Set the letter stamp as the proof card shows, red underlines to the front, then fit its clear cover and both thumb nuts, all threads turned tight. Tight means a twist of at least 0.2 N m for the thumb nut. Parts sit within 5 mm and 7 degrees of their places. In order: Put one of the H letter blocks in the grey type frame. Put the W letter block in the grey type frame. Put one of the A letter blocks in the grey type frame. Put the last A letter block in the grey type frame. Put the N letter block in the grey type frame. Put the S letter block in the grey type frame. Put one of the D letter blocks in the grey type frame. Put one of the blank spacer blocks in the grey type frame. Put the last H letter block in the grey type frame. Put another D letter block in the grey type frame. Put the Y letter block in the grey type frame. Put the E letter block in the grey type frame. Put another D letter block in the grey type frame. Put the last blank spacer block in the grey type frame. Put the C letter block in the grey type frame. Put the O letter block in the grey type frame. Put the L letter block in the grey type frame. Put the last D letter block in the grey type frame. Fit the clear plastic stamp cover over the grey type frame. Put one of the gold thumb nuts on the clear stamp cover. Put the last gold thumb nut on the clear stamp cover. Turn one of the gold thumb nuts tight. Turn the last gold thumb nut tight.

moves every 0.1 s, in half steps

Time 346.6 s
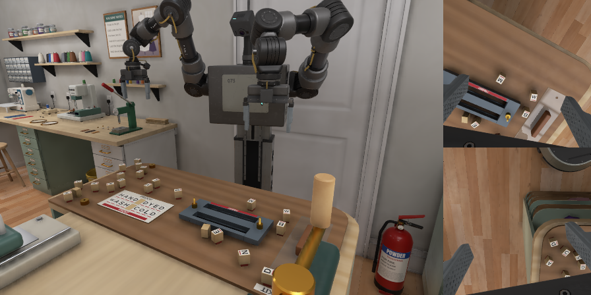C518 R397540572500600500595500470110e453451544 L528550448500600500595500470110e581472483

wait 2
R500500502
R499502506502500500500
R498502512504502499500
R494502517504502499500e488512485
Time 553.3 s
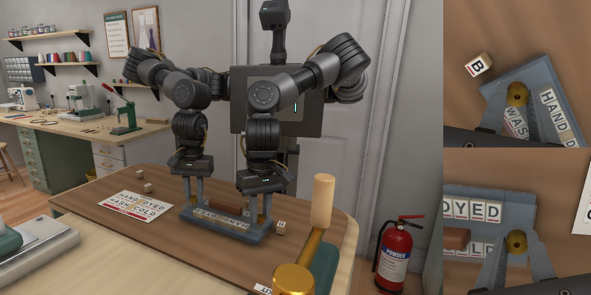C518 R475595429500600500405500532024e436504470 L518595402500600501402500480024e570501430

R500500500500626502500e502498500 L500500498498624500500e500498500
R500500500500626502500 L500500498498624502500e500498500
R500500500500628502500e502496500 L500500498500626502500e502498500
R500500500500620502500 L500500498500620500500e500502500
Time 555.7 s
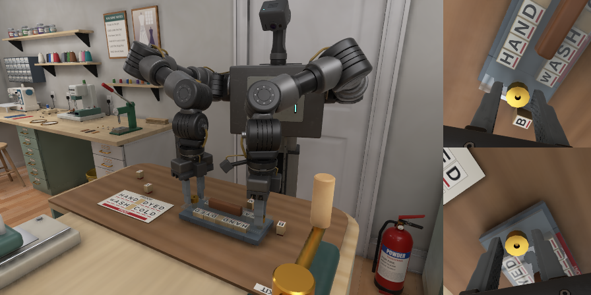C518 R475595429500600500576500565035e438499470 L518595402500600500531500595035e571505429

R500500500500374498500 L500500500500374500500
R500500500500376500500e512476500 L502500500500376498500e501514496
R500500500500374500500e510486499 L500500500500374498500e498502500
R500498500500374500500 L498500502500374500500e498494502
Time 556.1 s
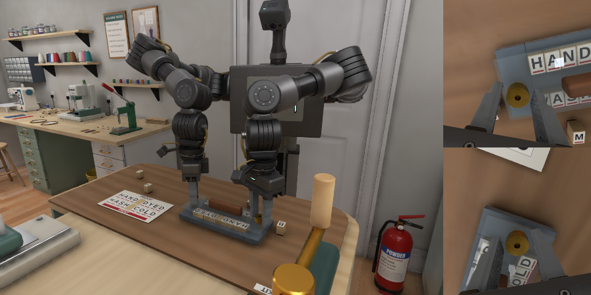C518 R475595429500600501486499599035e440495470 L518595402500600500437500578035e571508428

R500500500500376498500e502496502 L500500502500376500500e500498500
R500498500500376500500e498502500 L500498500500376500500e500500500
R500500502500376500500 L500500500500376500500e498500500
R500500500500374500500e496504501 L500500500500374500500e500500500
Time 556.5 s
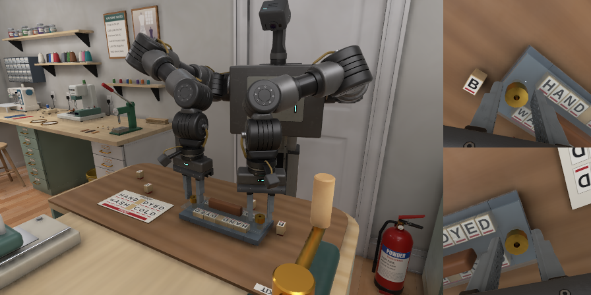C518 R475595429500600501415499553035e440495470 L518595402500600500400500501035e572508428

R500500500500374498500 L502500502500374500500e500498500
R500500500500376498500e498502500 L502500500500376500500e500502500
R500498500500376500500e500500500 L500500500500376500500e498500500
R500500500500376500500 L500500500502376500500e498502500
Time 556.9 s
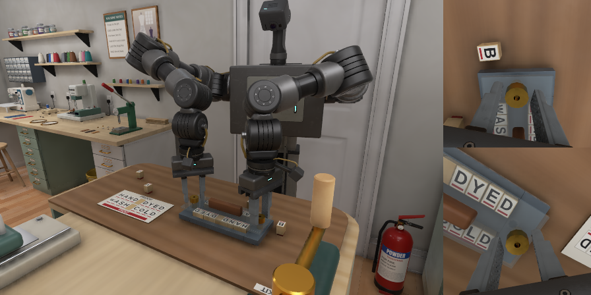C518 R475595429500600500405500468035e440495470 L518595402500600500435500424035e572508427

R500500500500376500500e500502500 L500500502502376500500e498500500
R500500500500374500500 L500500500500374500500e502500500
R500500502500376500500e496506501 L500498500500376500500e500500500
R500498500500374500500 L500498500500374500500e500500500
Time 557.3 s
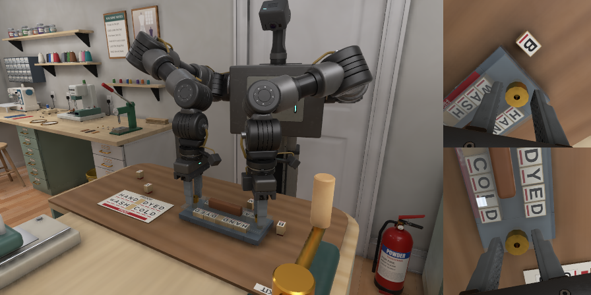C518 R475595429499600500464500407035e441494470 L518595402500600500517500401035e572508427

R500500500502374498500e496506501 L500500502500374500500e500498500
R500500500502374500500 L500500502500374500500
R500500502502376500500 L502500500502376500500e502508498
R500498500500382500481 L500500500502382500481
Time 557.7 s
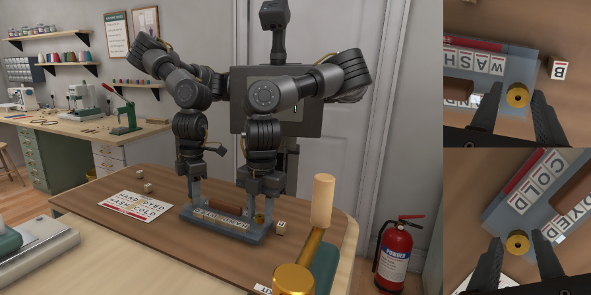C518 R474595429500600501549501413035e441493470 L518595402500600500587500451035e572510427

R502500500500424498500 L500498500500424500500
R502500500500468500500
hold
L500500500500500500500
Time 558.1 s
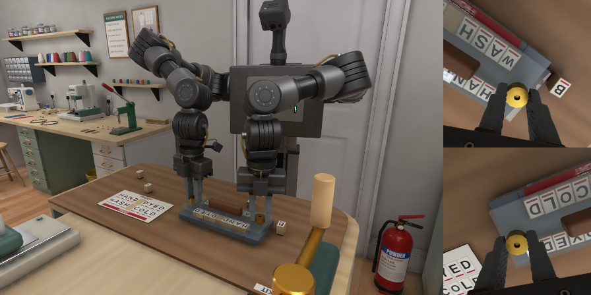C518 R475595429500600500576500435024e443492470 L518595402500600500599500483024e572511427

hold
hold
R500500502500550500500 L500500500500550500500e499482504
R500500502500598500500 L500500500500598500500
R500500500500624500500 L500500500498624500500
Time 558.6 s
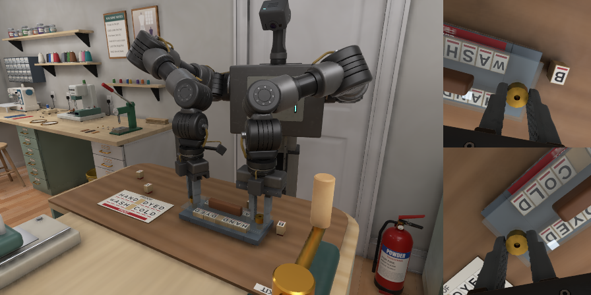C518 R475595429500600500541500409024e441494470 L518595402500600501582500443024e571508428

R500500500500626500500 L500500500498624500500
R500500500500626500500 L500500500500624500500e492468513
R500500500500628500500 L500500500500626500500
R500500500500626500500 L500500500500626500500e493480509
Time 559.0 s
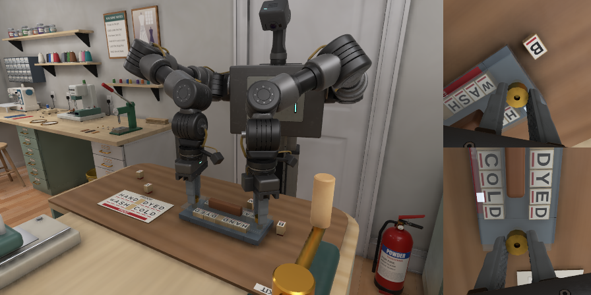C518 R475595429500600501456501410024e438499470 L518595402500600500509500400024e570502430

R500500500500628500500 L500500500500628500500e497492504
R500500500500626502500 L500500500498626500500e498500500
R500500500500626502500 L500500500498624500500e500504498
R500500500500626502500e496510499 L500500500500626500500e500500500
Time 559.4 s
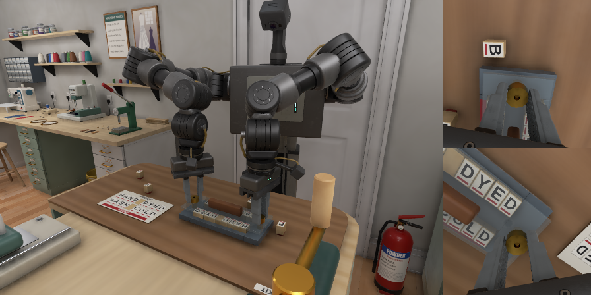C518 R475595429500600501402501478024e436503470 L518595402500600500428500430024e570502430

R500500500500626502500e500500500 L500500500500626500500e500498500
R500500500500626502500 L500500500500626500500e500496502
R500500500500626502500e502500500 L500500500500624500500e502500500
R500500500500626502500e502496500 L500500500500624500490e502502500
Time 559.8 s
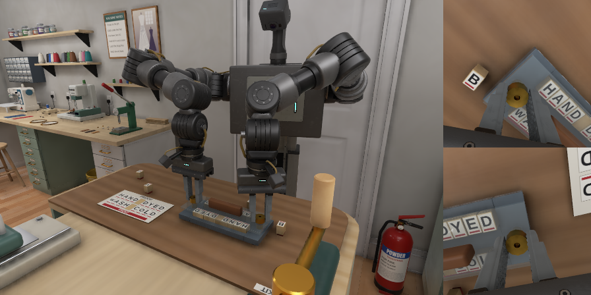C518 R475595429501600500421500561024e435504470 L518595402500600500401500511024e570501430

R500500500500626502500 L500500500500626500500e502500500
R500500500500626502500e502496500 L500500500500628500500e502502498
R500500500500624502500 L500500500500624500500e502504498
R500500500500626502500e502498500 L500502500500626500500e502500500
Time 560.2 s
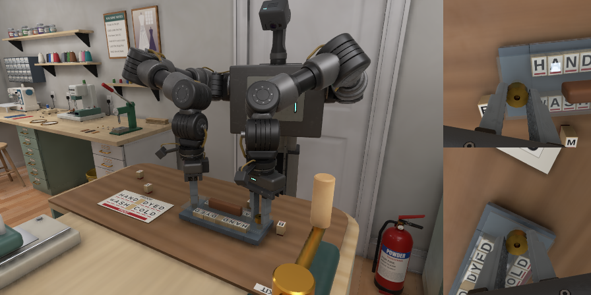C518 R475595429500600500498500600024e436504470 L518595402500600500446500584024e570502430

R500500500500626500500e502496500 L500502500500626500500e500496502
R500500500500626500500 L500502500500626500500e500498500
R500500500500624500500e500500500 L500502500500624500500e502504498
R500500500500626500490e502500500 L500502500500626500500e502502498
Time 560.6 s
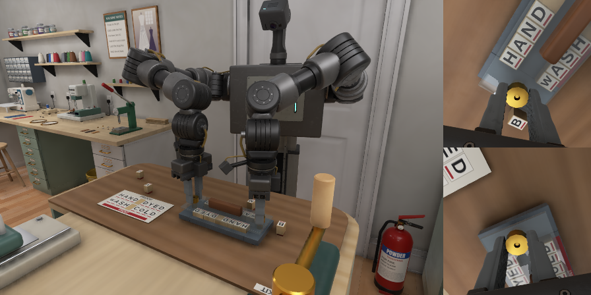C518 R475595429500600500575500566024e436504470 L518595402500600500530500595024e570501430

R500500500500626500500 L500502500500624500500e500502500
R500500500500628500500e498506500 L500502500500626500500
R500500500500618500511e502496500 L500502500500618500511
R500500500500574500500 L500502500500574500500
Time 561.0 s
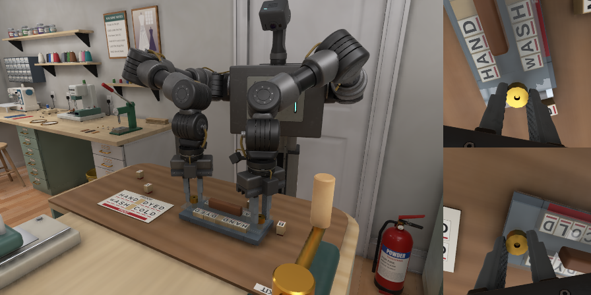C518 R475595429500600500599500488024e435504470 L518595402500600500591500542024e569499431

R500500500500518500500 L500502500500518500500
R500500500500452500500 L500500498500452500500
R500500502500404500500e510484499 L500498498500404500500
R502500502500380500500 L502498500500380500500
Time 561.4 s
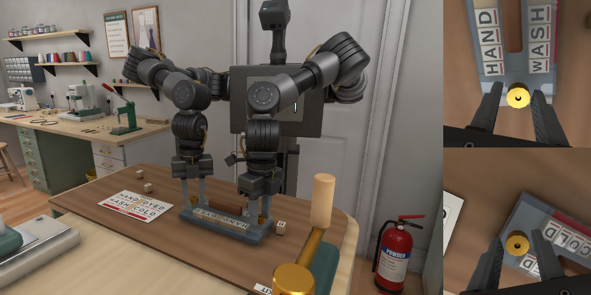C518 R475595429500600500597500526035e436503470 L518595402500600500568500573035e570501430

R500498500500376500500e512476500 L502500502500376500500
R500500500500374500500 L500500500500374500500
R500500500500374500500 L500500500500374500500
R500500500500374500500e514476500 L500500500500374500500
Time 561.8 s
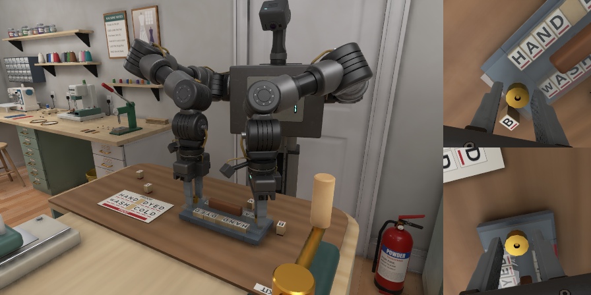C518 R475596429500600500541500591035e438499470 L518595402500600500486500599035e571507428

R500498500500374500500 L500500502500374500500e501514496
R500498500500376500500 L500500500500376500500e498502500
R500500502500374500500e502496500 L500498500500376500500e498496502
R498500502500376500500 L500500502500376500500e498500500
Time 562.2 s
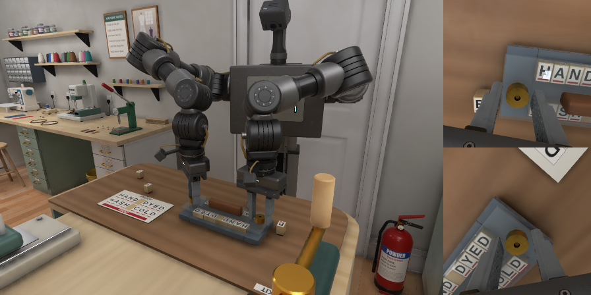C518 R475595429500600500455500589035e441494470 L518595402500600500415500552035e571509427

R500500500500376498500e494508501 L500500500500376500500e500498500
R500498498500376500500 L500500500500376500500e500500500
R502500500500374500500e496508501 L502500500500374500500e500500498
R500498500500374500500 L500500502500374500500e500500500
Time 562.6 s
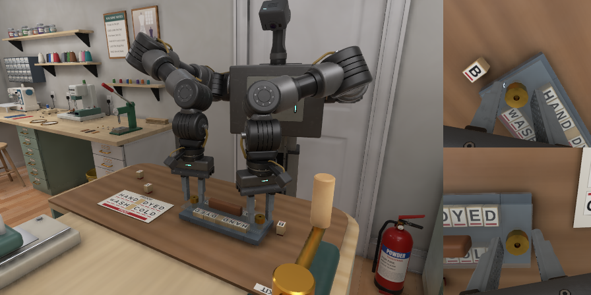C518 R475595429500600500403500522035e441495470 L518595402500600500405500467035e571509427

R500500502500374498500e496506501 L500500500500374500500e500498500
R500500500500376498500 L498500500500376500500e498498502
R500502500500376500500e500502500 L500500500500376500500e500502500
R500498500500376500500e498504500 L500500502502376500500e500500500
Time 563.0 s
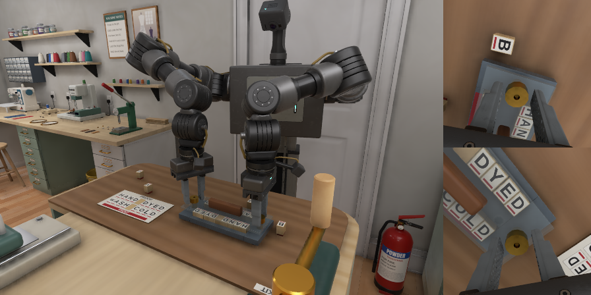C518 R475595429500600500421500439035e441495470 L518595402500600500465500406035e571509428

R502498500500376500500 L502498500500374500500e500500500
R500500500500376500500e498502500 L500500500500376500500e500498500
R500500500500376500500 L500500500500376500500e502498500
R498502500500374498500e496506501 L500500500500374500500e502500500
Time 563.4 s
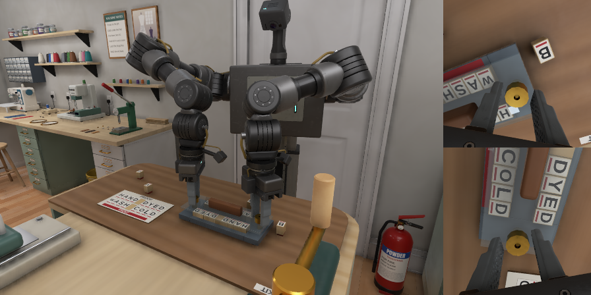C518 R475595429500600500485500401035e440495470 L518595402500600500540500408035e571508428

R500498500500374498500e498500500 L500500500500374500500e502506500
R500500502500376500500 L500500502500376500500e504508498
R500498500500384500481 L500500500500384500481
R502500500500424500500 L502498500500426500500
